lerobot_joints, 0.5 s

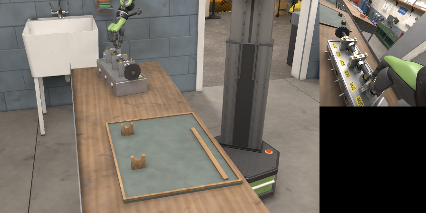R joints -55 96 77 2 111, 386 -616 1019, 1 0 -100, 95 -31 1, 2, tips 16 35 125, 16 60 125, 7 45 69, -11 41 61. Torso joints 889. Base. Camera 2096 211 1562, -85 -30 -43, -33 94 -1
{"j1.pos": -55.2, "j2.pos": 96.5, "j3.pos": 77.1, "j4.pos": 2.2, "j5.pos": 111.0, "grip.pos": 2, "thumb_x.pos": 15.8, "thumb_y.pos": 35.4, "thumb_z.pos": 125.1, "index_x.pos": 16.2, "index_y.pos": 60.4, "index_z.pos": 125.4, "middle_x.pos": 6.8, "middle_y.pos": 44.9, "middle_z.pos": 69.4, "ring_x.pos": -10.7, "ring_y.pos": 41.3, "ring_z.pos": 61.4, "t1.pos": 888.7, "forward.pos": 0.0, "left.pos": 0.0, "turn_left.pos": 0.0}

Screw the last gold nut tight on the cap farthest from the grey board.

{"j1.pos": -55.2, "j2.pos": 96.5, "j3.pos": 77.2, "j4.pos": 2.2, "j5.pos": 111.0, "grip.pos": 2, "thumb_x.pos": 4.1, "thumb_y.pos": 36.4, "thumb_z.pos": 125.1, "index_x.pos": 27.1, "index_y.pos": 59.3, "index_z.pos": 125.3, "middle_x.pos": 6.8, "middle_y.pos": 44.9, "middle_z.pos": 68.6, "ring_x.pos": -10.7, "ring_y.pos": 41.8, "ring_z.pos": 61.1, "t1.pos": 888.7, "forward.pos": -0.1, "left.pos": 0.0, "turn_left.pos": 0.0}
